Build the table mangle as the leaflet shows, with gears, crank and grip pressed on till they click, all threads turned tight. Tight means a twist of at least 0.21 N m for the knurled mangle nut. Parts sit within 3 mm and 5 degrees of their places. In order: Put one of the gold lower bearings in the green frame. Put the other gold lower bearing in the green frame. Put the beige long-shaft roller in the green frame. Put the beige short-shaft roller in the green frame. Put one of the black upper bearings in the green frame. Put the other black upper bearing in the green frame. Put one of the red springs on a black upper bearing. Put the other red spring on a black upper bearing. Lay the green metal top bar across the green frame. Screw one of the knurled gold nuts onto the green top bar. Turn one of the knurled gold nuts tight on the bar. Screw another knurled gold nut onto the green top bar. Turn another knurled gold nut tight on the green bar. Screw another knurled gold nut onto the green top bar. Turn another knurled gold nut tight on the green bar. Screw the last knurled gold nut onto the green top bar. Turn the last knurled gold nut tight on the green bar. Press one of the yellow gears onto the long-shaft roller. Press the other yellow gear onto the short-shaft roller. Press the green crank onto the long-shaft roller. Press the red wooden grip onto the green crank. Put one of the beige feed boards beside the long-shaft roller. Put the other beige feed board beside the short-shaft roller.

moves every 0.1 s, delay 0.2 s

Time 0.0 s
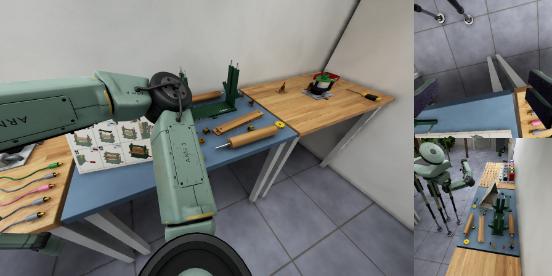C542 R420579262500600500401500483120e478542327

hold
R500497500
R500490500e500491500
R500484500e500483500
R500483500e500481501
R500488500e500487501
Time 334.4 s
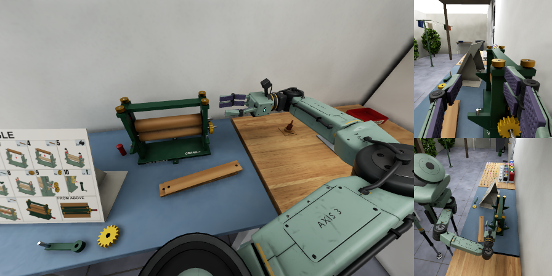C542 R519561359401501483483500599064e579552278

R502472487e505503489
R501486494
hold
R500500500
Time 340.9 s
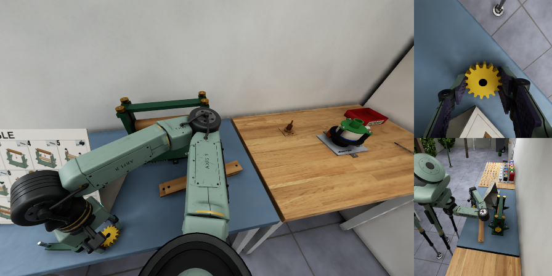C542 R428624280500600500442500418048e498570337

R500500500500500500490
hold
hold
R500497500
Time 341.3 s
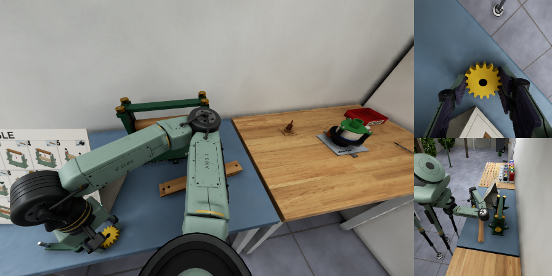C542 R428624280500600500442500418047e499570337

R500493500
R502488502500501501500
R506485505500503502500
R514480513499507504500
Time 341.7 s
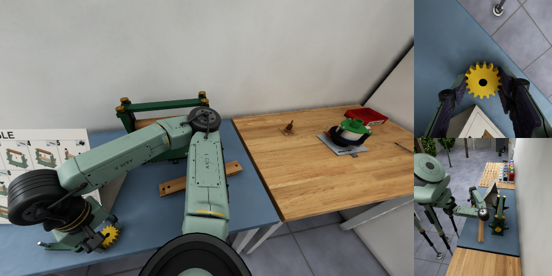C542 R429622280500600500442500419047e499568337

R522478520498511507500
R527477525497514509500
R529477526496516509500
R529476526496516509500
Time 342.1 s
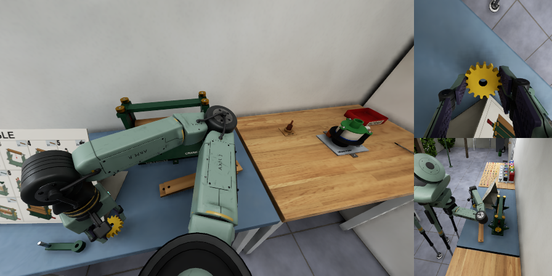C542 R436613287491600498432492427047e521570334

R530476527496516509500
R530477527495515509500
R529477528494515509500
R528477527493515508500
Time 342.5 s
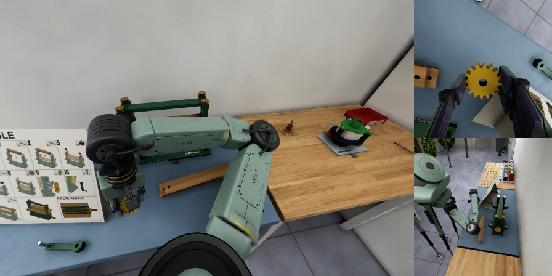C542 R449602299475597496419477446047e548579323

R529476527492515508500
R529476527492514509500
R530476527492514509500e531502467
R530476527491514508500e529495468
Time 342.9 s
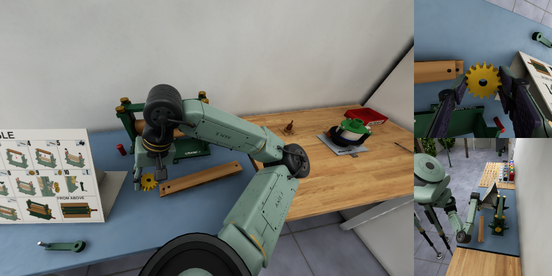C542 R462591311460592493414460469047e562587310

R530476527491514508500e519501476
R528477527491514509500e511505483
R529476528490513509500e510502485
R530476527489513508500e507501490
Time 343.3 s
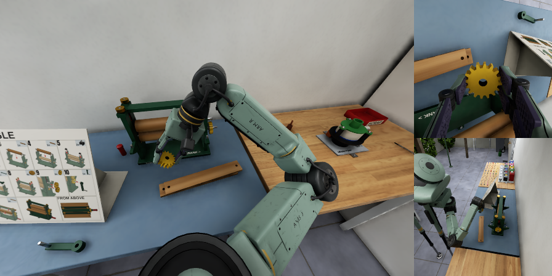C542 R476580323447584491416446494047e572588299

R529477526488512508500e504499494
R528476526488512508500e505496493
R529476527488512508500
R529476527487511508500
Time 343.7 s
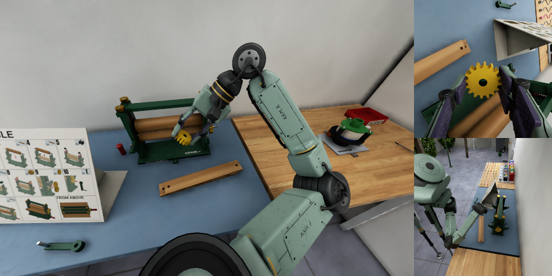C542 R489569334434574488425436520047e574587295

R529476527487510508500
R528477527487510508500
R528479528486510508500
R527485532486509508500
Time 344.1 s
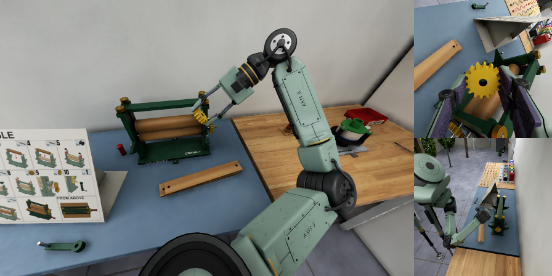C542 R503559346423562486439434544047e574583295

R527492535485509508500
R527497536484508508500
R527499535485507507500
R529500533485507507500
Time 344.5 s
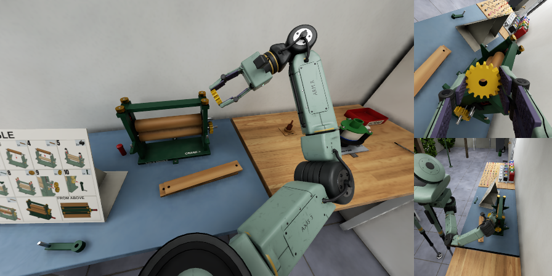C542 R515553361414548485455440566047e571579300

R531502530484507507500e488483515
R526510524483506507500e492484508
R519521518483505507500e496493503
R510533510483504508500e503512497
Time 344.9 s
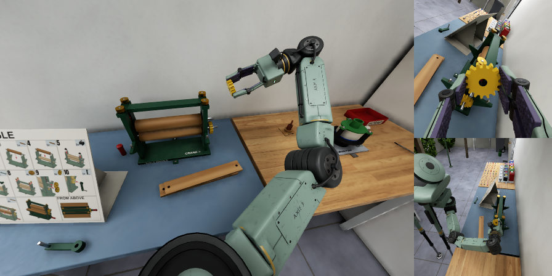C542 R529553374407533484469454583047e566573306

R502541504484504508500
R499546502483503507500
R498546502483502507500
R498545502483502507500
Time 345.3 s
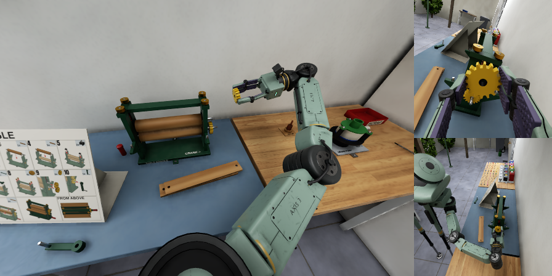C542 R533569378403517483479474594047e568584304

R498542501484501507500
R495534500488500505500
R491522499493500503500
R491511498496500501500
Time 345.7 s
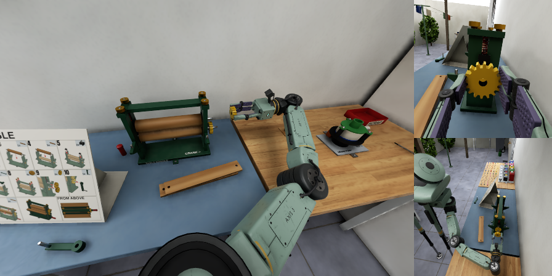C542 R532588379402502483483496598047e567598303

R494505499
R497501500
hold
hold
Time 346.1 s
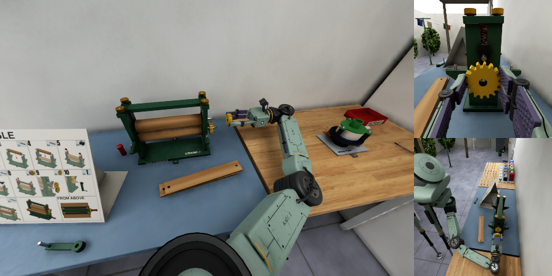C542 R528593378402500482482500598047e567601302

hold
R496498499501500500500
R490497498502500500500e504500495
R483494497504500500500
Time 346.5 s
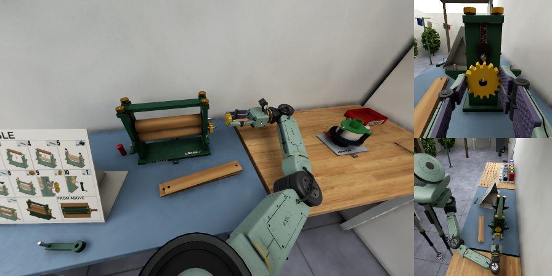C542 R528592378402500483483500598047e567601301

R478492496505500501500
R476492496505500501500
R478493497504501501500
R483495497
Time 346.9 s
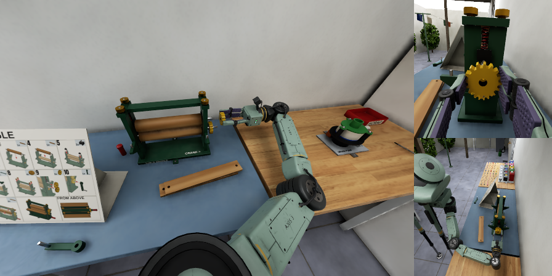C542 R519589377402500482482493598047e568603299

R488498497501500500500
R491500498
R492500499
R494500499
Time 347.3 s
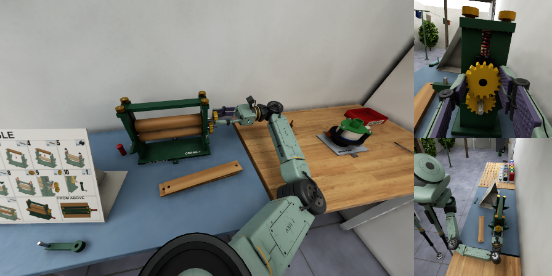C542 R512588376401501483483491598047e569604297

R496500499
hold
hold
hold
